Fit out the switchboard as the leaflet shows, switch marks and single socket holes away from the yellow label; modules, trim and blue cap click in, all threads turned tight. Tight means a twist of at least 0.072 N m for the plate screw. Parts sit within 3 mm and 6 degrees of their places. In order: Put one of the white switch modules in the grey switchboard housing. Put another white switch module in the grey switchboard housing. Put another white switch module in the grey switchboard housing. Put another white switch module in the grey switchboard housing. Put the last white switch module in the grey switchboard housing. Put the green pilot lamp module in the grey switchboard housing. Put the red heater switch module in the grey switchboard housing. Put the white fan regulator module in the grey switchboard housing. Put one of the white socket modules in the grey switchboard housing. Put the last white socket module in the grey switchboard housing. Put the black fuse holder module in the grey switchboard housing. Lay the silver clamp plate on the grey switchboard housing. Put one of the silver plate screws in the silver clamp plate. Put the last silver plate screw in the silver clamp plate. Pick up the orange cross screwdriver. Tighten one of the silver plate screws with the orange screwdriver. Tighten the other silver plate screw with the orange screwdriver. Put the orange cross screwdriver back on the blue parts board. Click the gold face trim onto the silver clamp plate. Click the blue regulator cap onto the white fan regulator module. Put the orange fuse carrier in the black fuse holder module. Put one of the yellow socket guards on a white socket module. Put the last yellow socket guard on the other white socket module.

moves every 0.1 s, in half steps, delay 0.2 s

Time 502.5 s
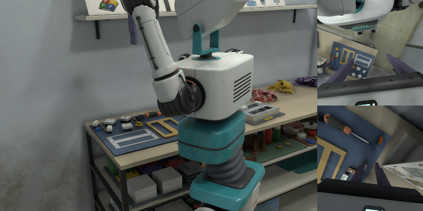C518 R535640685500600500567500574037e597568643 L487531545500600500445500417128e487493475

B500500503
B500500511
B500500523
R496500499 B500500535
B500500546
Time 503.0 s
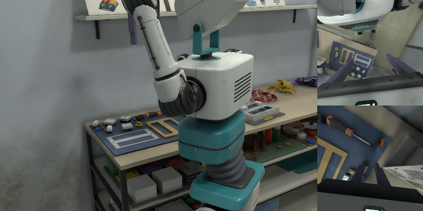C518 R529640684500600500564500577037e593568644 L486531542500600500448500415128e488493473

L499500498 B500500556
R499500498 B500500564
B500500570
B500500574
R500500500500498500500 B500500576
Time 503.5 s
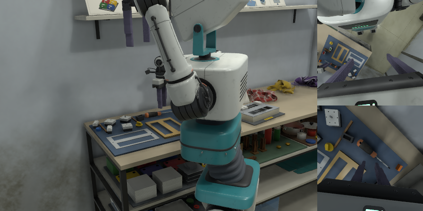C518 R491640674500600500546500589037e562568649 L481531526500600500467500405128e498493459

B500500576
B500500574
B500500571
B500500565
B500500557
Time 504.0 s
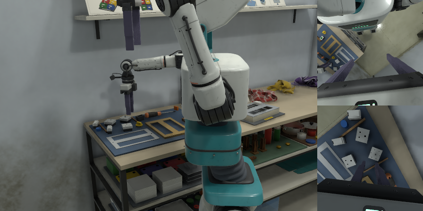C518 R448640649500600500518500598037e523568645 L479531504500600500495500400128e515493445

B500500548
B500500537
R501500502 B500500526
L499500502 B500500514
R501500502500502500500
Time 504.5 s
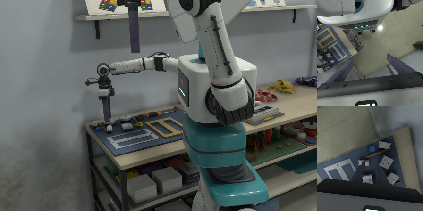C518 R426640629500600500502500600037e501568638 L481531492500600500512500401128e526493439

R501500502
hold
L500500500
hold
hold
R492500508
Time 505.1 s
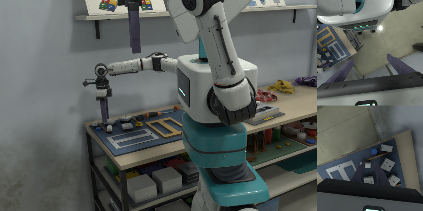C518 R426640629500600500502500600037e500568638 L482531491500600500513500401128e527493439

R481500517
R462500533
R445500547
R437500553
R438502551
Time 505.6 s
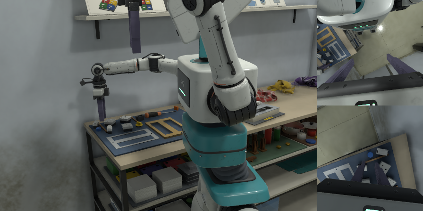C518 R418640635500600500502500600037e493568633 L482531492500600500513500401128e527493439

R454504539
R473506523
R486504513
hold
hold
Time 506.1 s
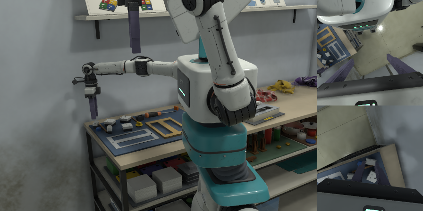C518 R408641644501600499502501600037e479569622 L482531491500600500513500401128e527493439

hold
hold
R504506501500502500522
R506512502500506500500
R506514502500506500500
